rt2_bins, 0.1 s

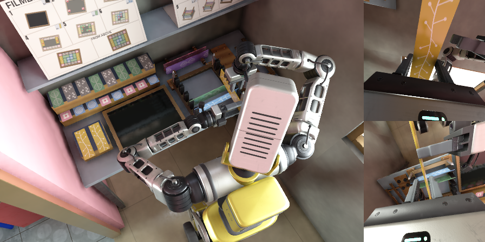R 377 -161 1104, 0 0 -100, 0 100 0, 26. L 315 -150 1040, 0 -100 0, 0 0 100, 57. Base. Camera -143 275 2049, 43 -16 -89, -37 -93 -1

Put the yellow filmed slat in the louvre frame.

0 128 128 128 128 128 128 194 128 128 128 128 128 128 145 136 128 126
